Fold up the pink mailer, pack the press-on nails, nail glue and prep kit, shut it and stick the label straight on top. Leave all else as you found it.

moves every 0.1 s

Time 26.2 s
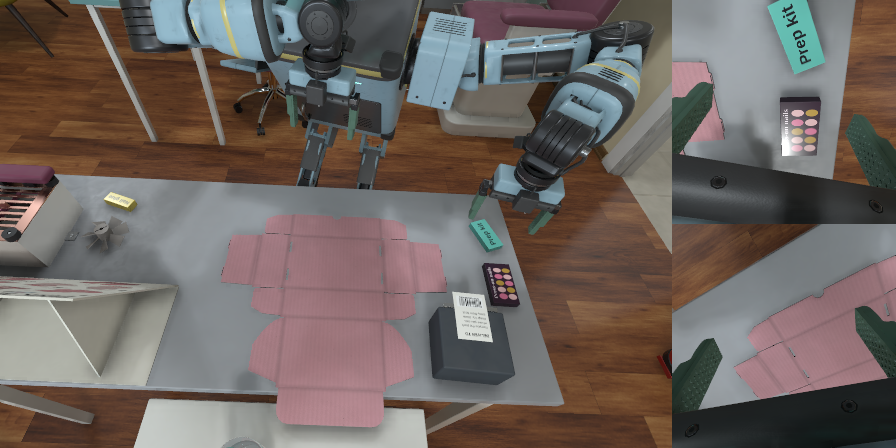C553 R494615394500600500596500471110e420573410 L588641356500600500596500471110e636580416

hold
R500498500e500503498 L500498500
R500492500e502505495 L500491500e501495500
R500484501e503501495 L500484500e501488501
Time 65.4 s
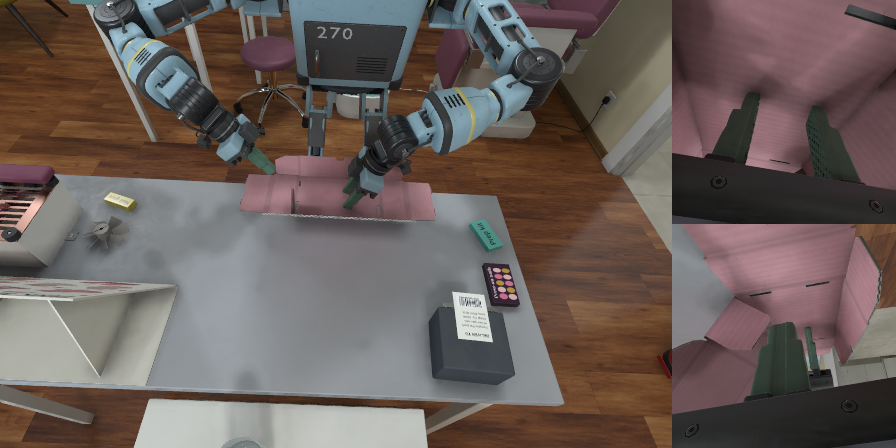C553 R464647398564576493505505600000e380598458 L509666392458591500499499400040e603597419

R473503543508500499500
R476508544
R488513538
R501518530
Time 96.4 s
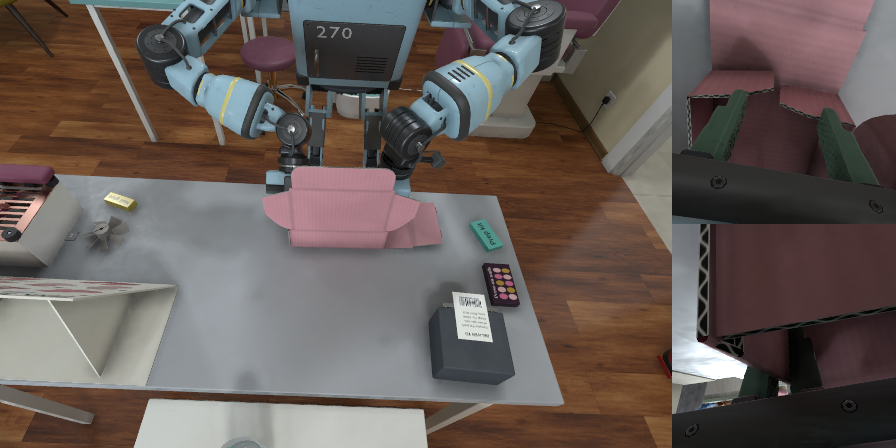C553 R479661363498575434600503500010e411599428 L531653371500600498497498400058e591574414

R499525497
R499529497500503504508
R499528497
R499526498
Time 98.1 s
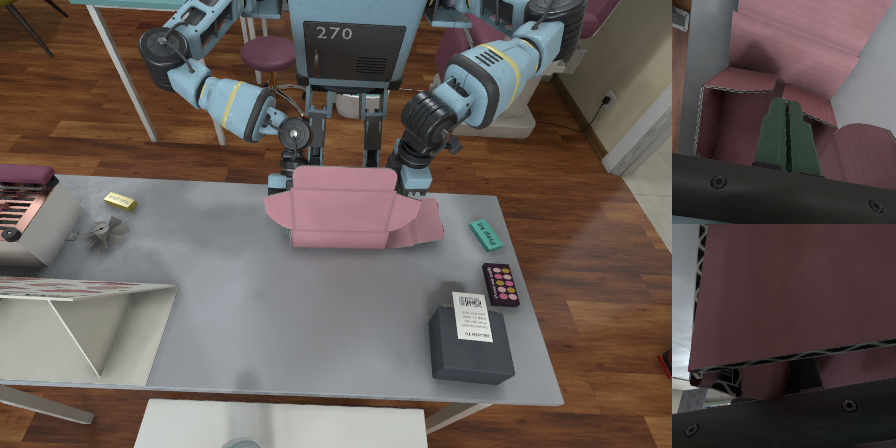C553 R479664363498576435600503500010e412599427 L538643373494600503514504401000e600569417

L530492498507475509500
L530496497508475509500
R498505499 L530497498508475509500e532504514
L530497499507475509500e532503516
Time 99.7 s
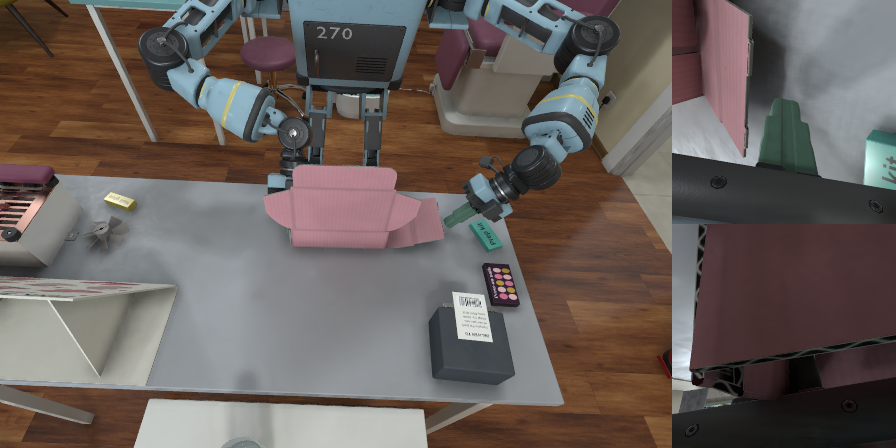C553 R479664363498576435600502500009e412599427 L568665372437577492577562489000e636591439

hold
hold
hold
R499504497498501505500 L500501500
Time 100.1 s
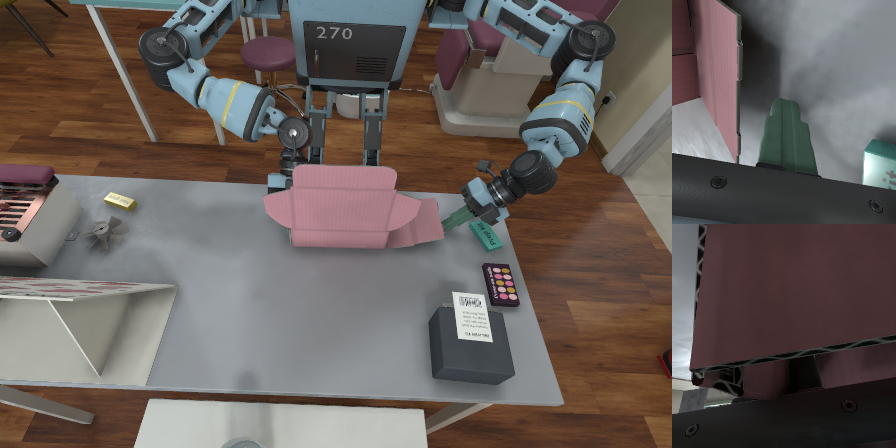C553 R479663363498576435600502500009e412599427 L568666372436576491577563489000e636592439

R500503496498500505500
R500503496
hold
R498508498
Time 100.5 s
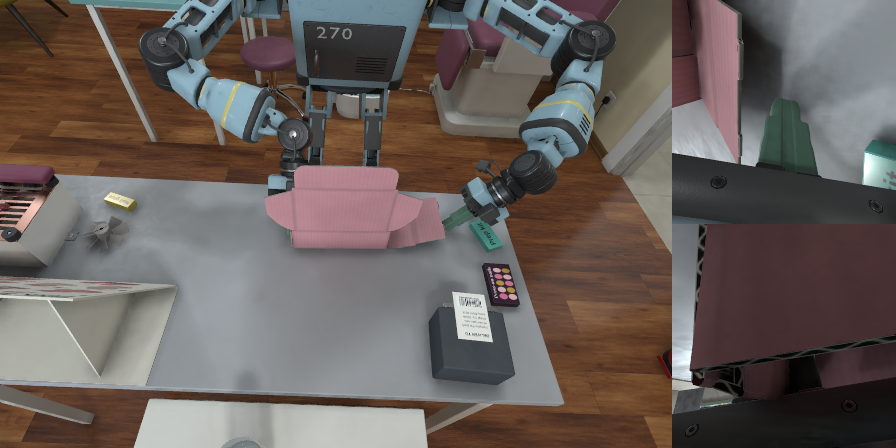C553 R480663363499576435600502501009e412599427 L568666372436576491577563489000e636592439

R497513497
R497518496
R497522495496501505509e510510497
R497523495
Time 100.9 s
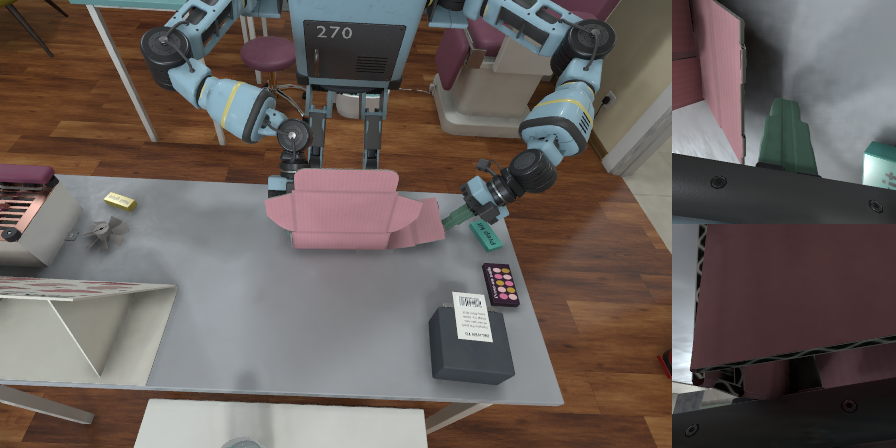C553 R480664362499577436600502501010e413599427 L568666373436576491577563489000e636592439

R497523495496502505507
R497522495
R497523495
hold
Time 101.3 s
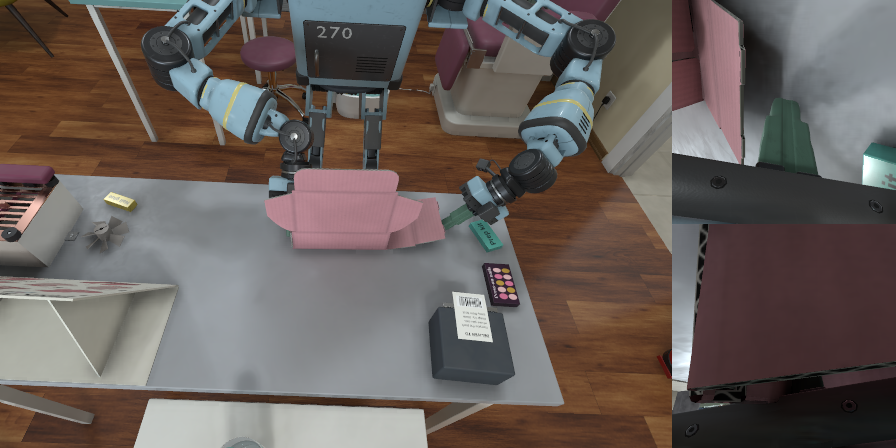C553 R480664362498577436600504502011e414599426 L568666373436576491577563489000e636592439

R497523495496502503510
R497523495496502503504
R497520495
R498511497
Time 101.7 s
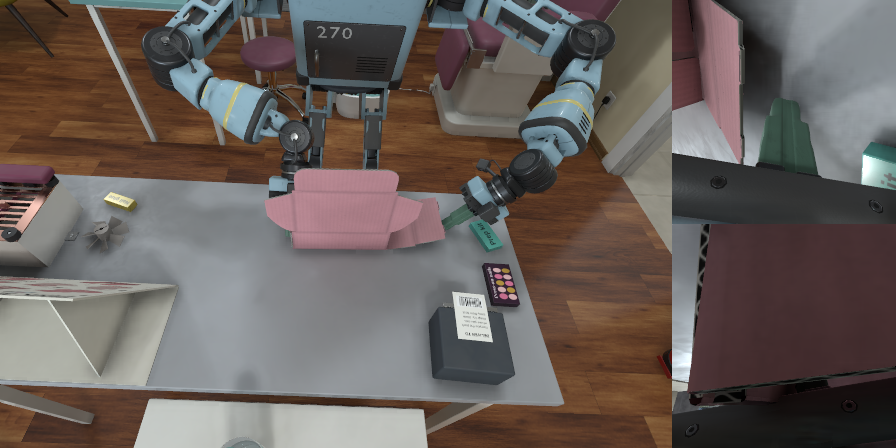C553 R480665362498577436600505502015e414599426 L568666373436576491577563489000e636592439

R498503499496502502485
R499501499
hold
hold
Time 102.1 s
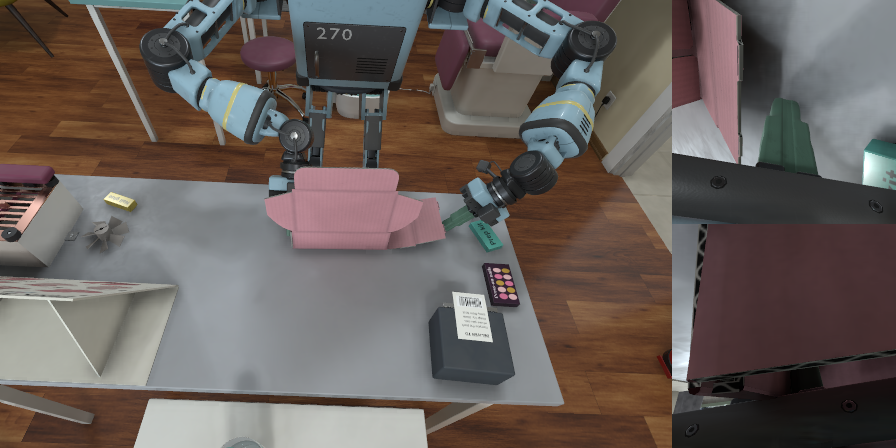C553 R480664362498576436600503501010e413599427 L568666372436576491577563489000e636592439

hold
hold
L489503499498499500500
L480502498496497500500
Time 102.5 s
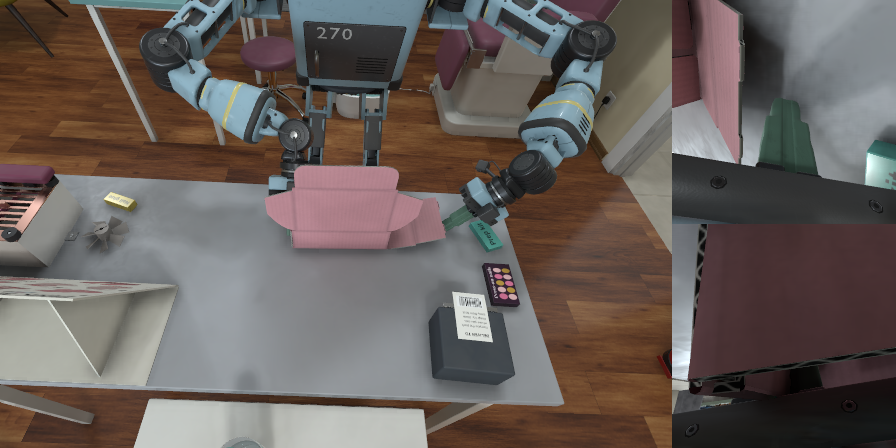C553 R480664362499576435600503501010e413599427 L566666372436576489577563488000e636592439

L481492497496497497500
L486481496497498495500
L489476496497499494500e495474493
L487475496497499493500
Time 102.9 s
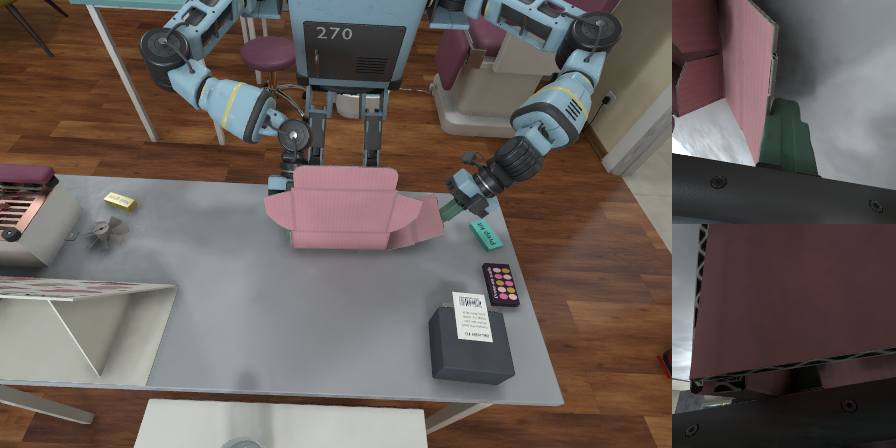C553 R479664362498576435600502500010e413599427 L560659370441579483581557488000e634585436

L482473495495498490500
L478474494494497488522
L473475492494496486500
L472479492494495485540
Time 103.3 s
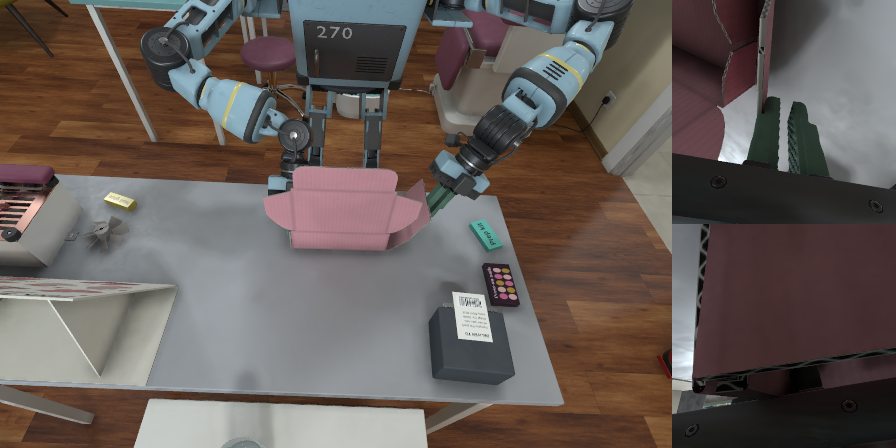C553 R479664362498576435600503499009e413599427 L551647368457587474590541488016e626569430

L475485492493495485530e465473482
L479491491493495485536e467486484
L482494492493494485500
L482495492493493486500
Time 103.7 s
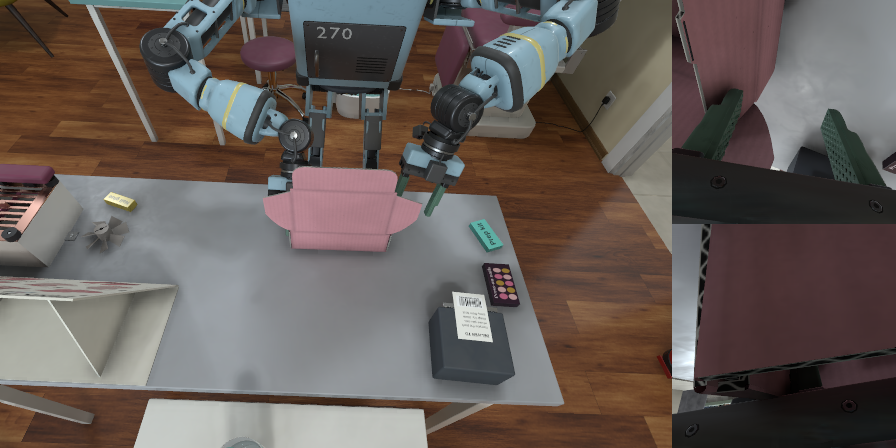C553 R479664362497576435600503499009e413599427 L541642364480591463598518492066e611560423

L478501494493493486500
L474507495494494487500
L475514497496496492500
L479520499
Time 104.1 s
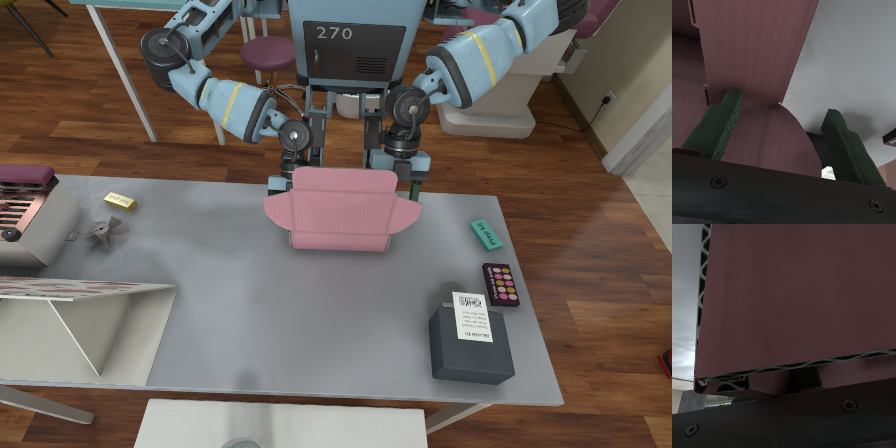C553 R479664362497576435600503499009e413599427 L531644362500589454600499500066e592559417

L485521500
L491519500500500500494e488511496
L495520500e492511497
L500520500501500500482e499516497
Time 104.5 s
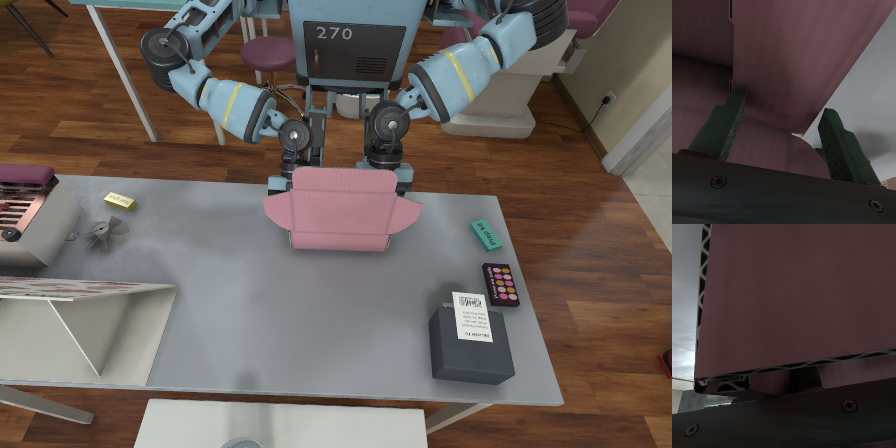C553 R479664362497576435600503499009e413599427 L526653362501589454600499500060e586564415

L504520500
L504521501500500501486
L506517500500500500500
L505515501501501500485e506514499
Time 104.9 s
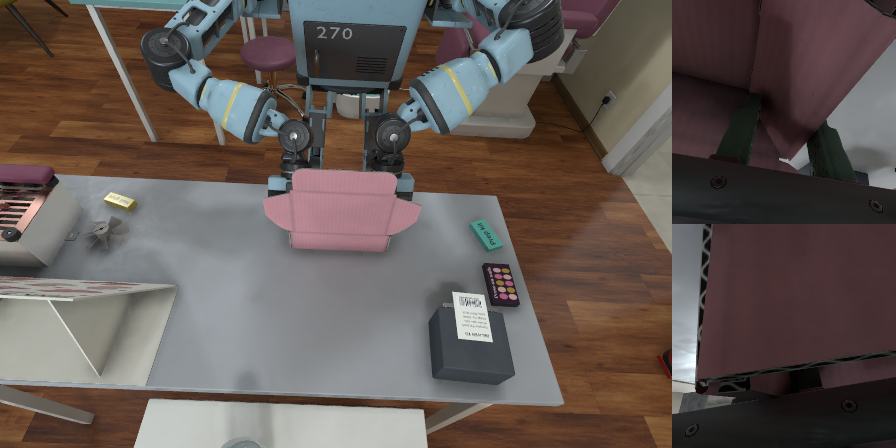C553 R479664362497577436600503499009e413599427 L528659362500589454600500500036e588570414

L506511500
L503507501500500501490
L505505500
L505504500501500499490
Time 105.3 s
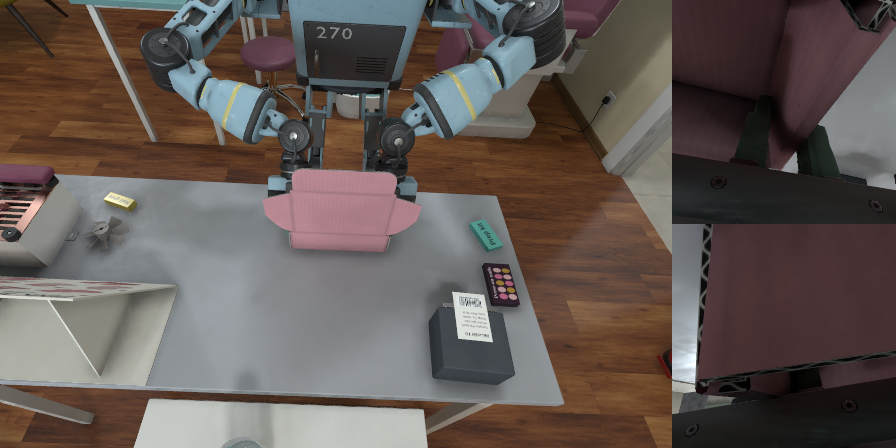C553 R479664362497577436600503499009e413599427 L530661362499589454600501499020e591572414

L505502500501500499490
L504501500501499498491
L503500500500499498492
L502499500500500498493
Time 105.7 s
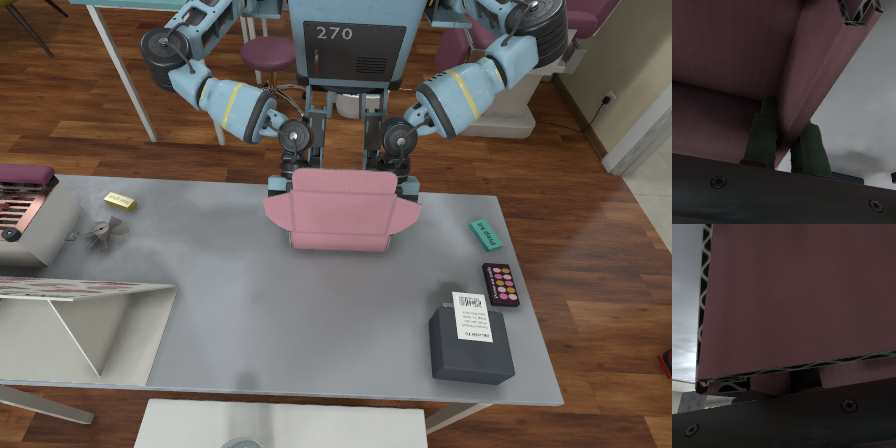C553 R479664362498577436600503499009e413599427 L531661362499589454600500500010e592572414

L500499500501500499495
L499500500501499500495
hold
hold
L500502500494499498500e498506499
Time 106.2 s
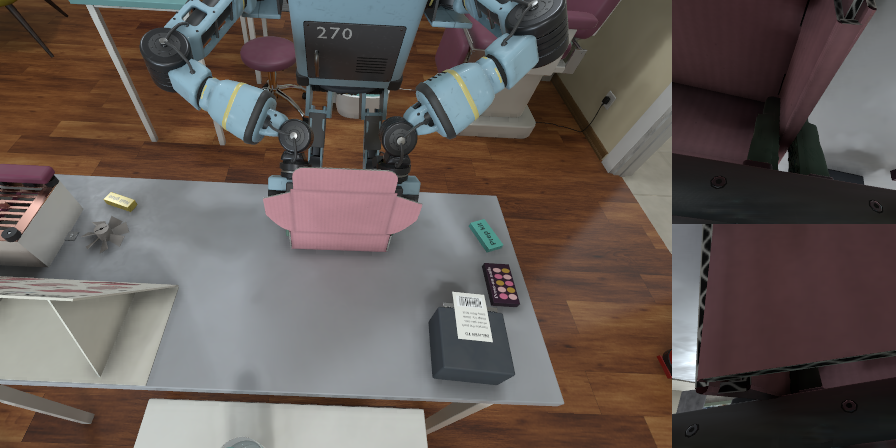C553 R479664362498576435600503500009e413599427 L532660362501588453600499499009e592571414

L500505500487499496500e500513499
L500508500483500496500
L500511501483499495500
L500516501488498495500
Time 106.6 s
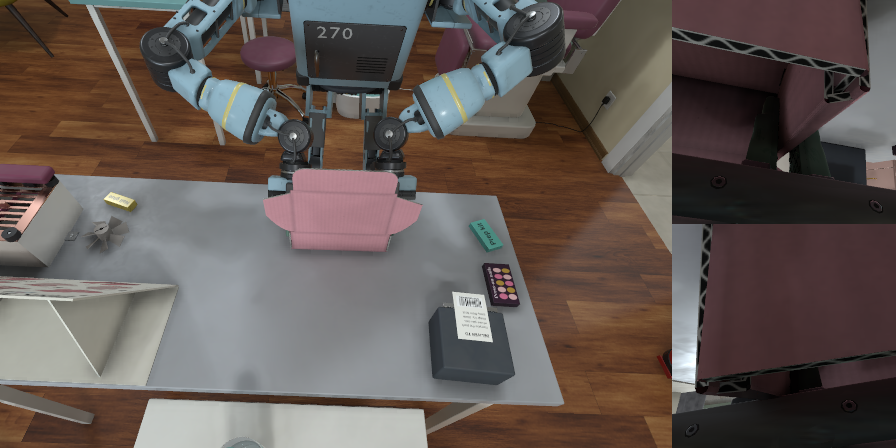C553 R479664362498577437600503500009e413599427 L531661361502575434600496498010e592575414

L500521501e491521498
L501525500e494525499
L501529499501498497508e493525499
Le489519498
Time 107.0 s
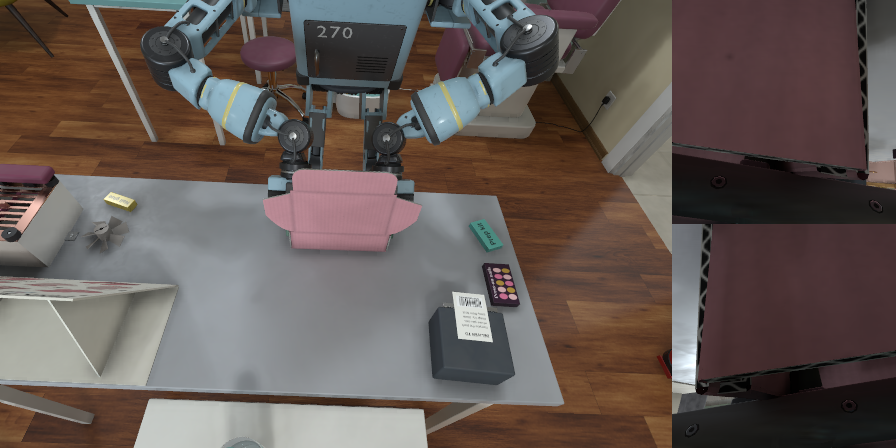C553 R479664363498577436600503500009e413599427 L531664361502575434600495498011e593581414

L501518498
L501518497498498497506
L501518497497497497510
L501518496497497497504
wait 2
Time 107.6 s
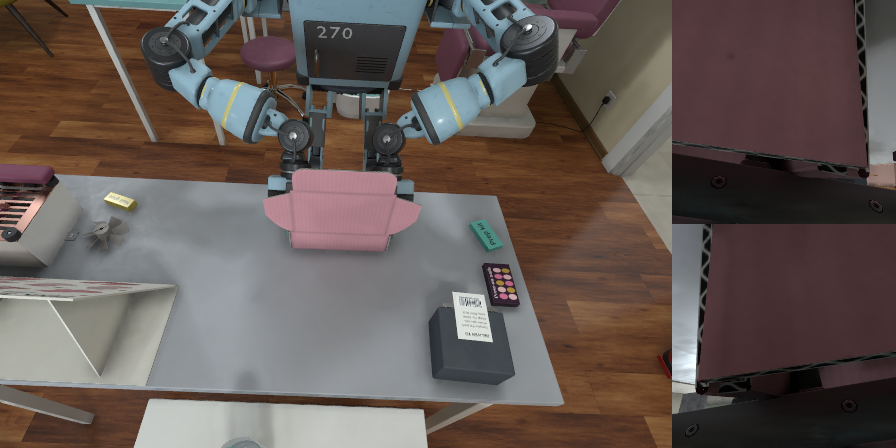C553 R479664363498577436600503499009e413599427 L531664362502575434600495497010e593581414

hold
hold
hold
L500517496
L500516496
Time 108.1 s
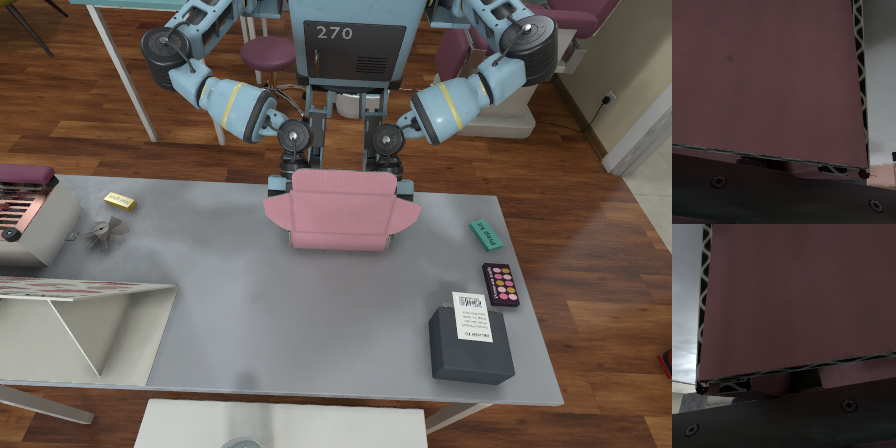C553 R479664363498577436600503499009e413599427 L532664362503576435600494497015e593581414

L500509498
L500502499496498499500
L499500500496498499500
hold
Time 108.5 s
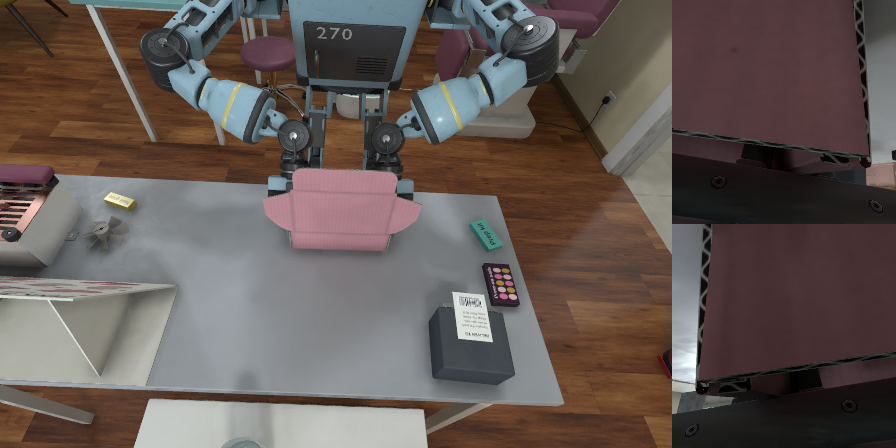C553 R479664362498577436600503500009e413599427 L531664362504576435600494498015e593581414

hold
hold
R499504499498500504515 L500504499498499499509
hold
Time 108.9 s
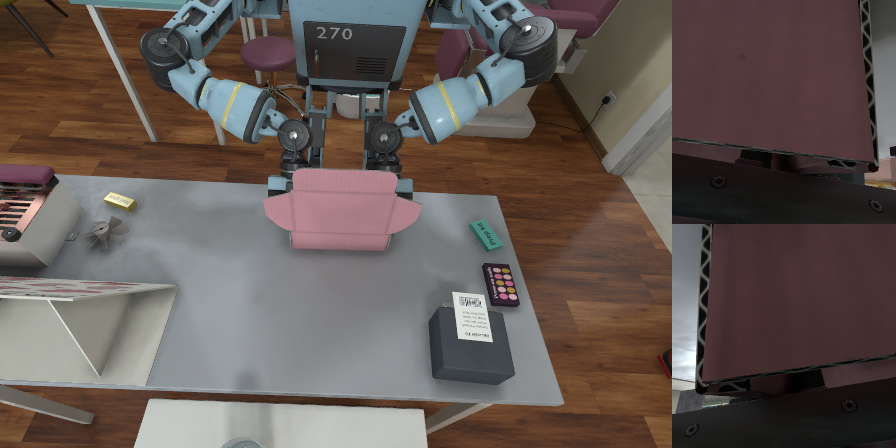C553 R479664362498576435600503500019e413599427 L531663362504574433600493499022e592581414

hold
hold
R500504499 L500503500
R501498499 L500497499500500500500
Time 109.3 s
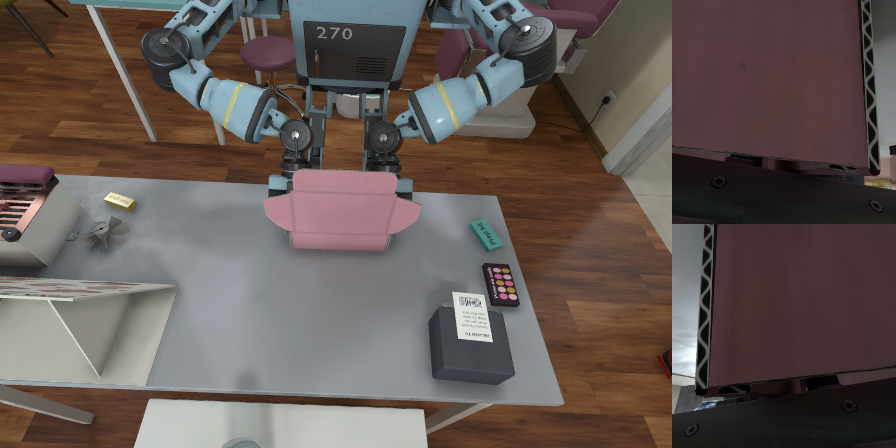C553 R479664362496575434600505500024e413599427 L531663362505574433600493499024e592581414

R502493498 L499492498500501500500
R502494498498501501500 L500492498
hold
R500501500
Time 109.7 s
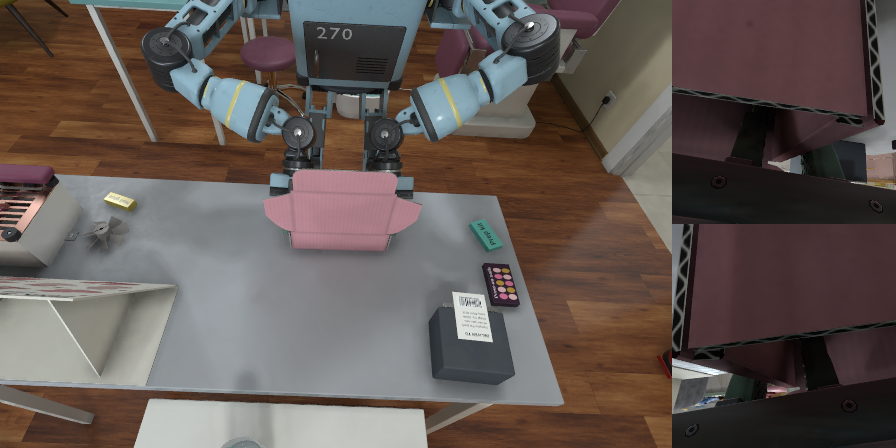C553 R480662362495574433600506499024e414599426 L531661361504574433600493498024e593580414

hold
L500501499
hold
R500501501
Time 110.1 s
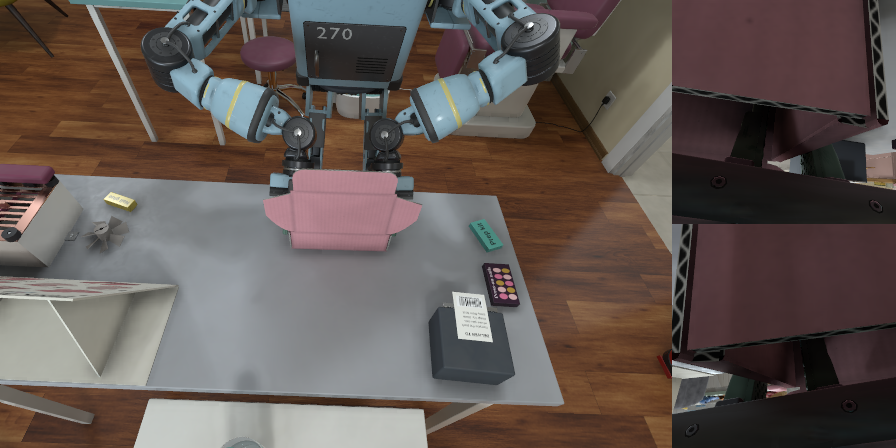C553 R480662361495574433600506499024e414599426 L531661361504574433600493498024e593580414

R500500502
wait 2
R500501500
hold
R500504500501500500488
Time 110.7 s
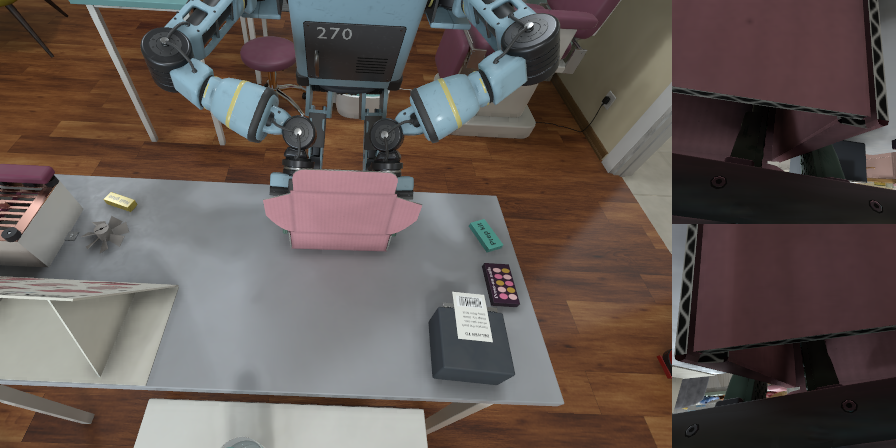C553 R480662362495574433600506499024e414599426 L531661361504574433600493498024e593580414

R500509498
R500513497500500500500e504504499
R499516497e504505499
R499520496e505508500
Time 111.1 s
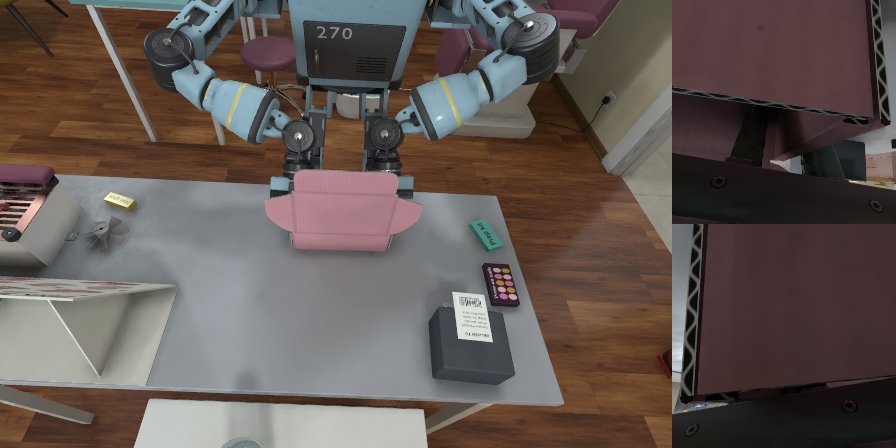C553 R480664361495575434600506499013e415599426 L531661362504574433600493498024e593580414

R499524495
R498525494
hold
hold
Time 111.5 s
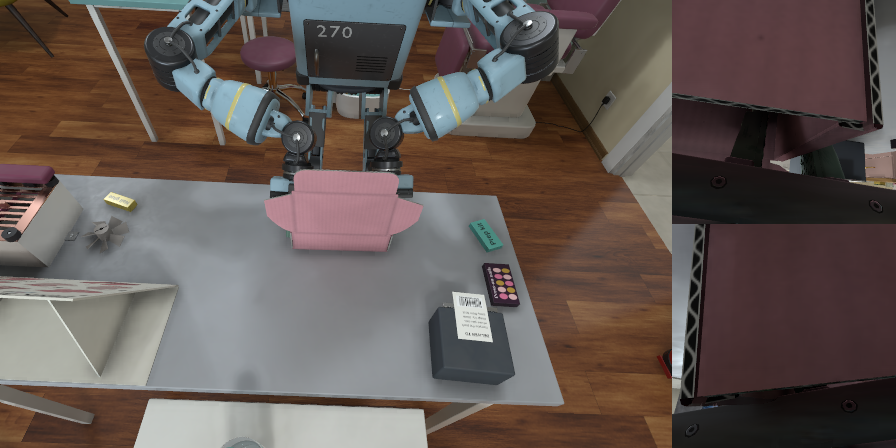C553 R480665362496577436600505500013e415599426 L531661362504574433600493498024e593580414

R498523493
R498518494
R498509496
R499500497495500501511
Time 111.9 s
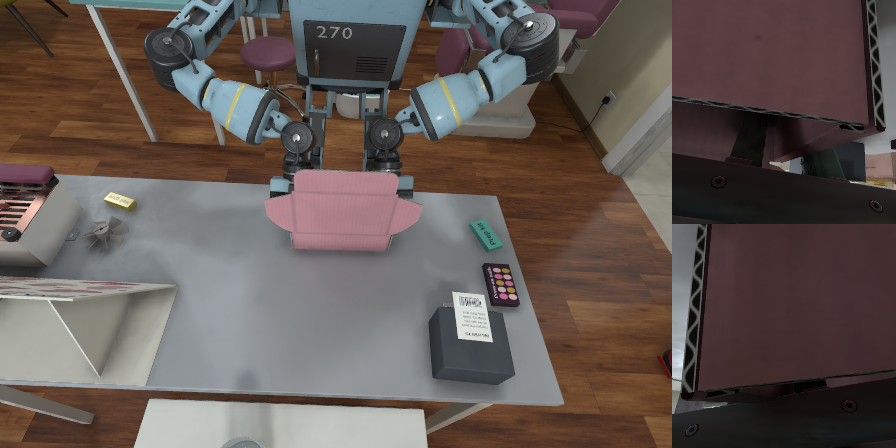C553 R480665362496578437600506500013e415599426 L531661361504574433600493498024e593580414

R499492497
R499490498
R500493499
hold
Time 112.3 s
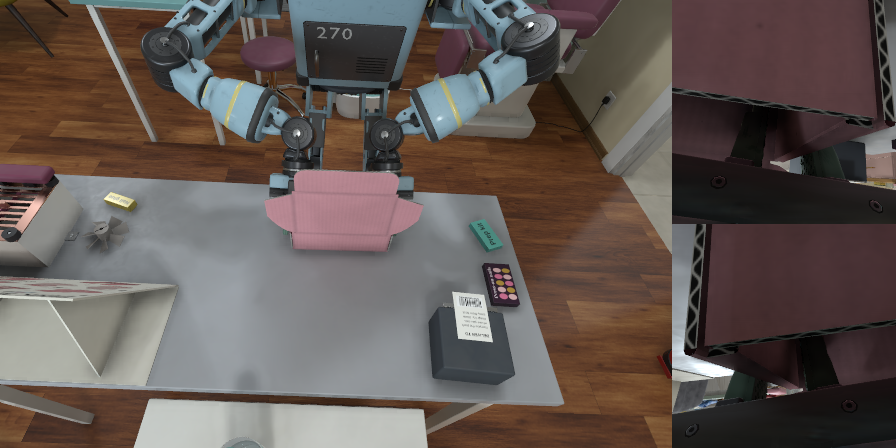C553 R480662361495575434600506500024e414599426 L531661361504574433600493498024e593580414

hold
hold
hold
hold
R501489508507501497503e497488499 L501490507506499502503
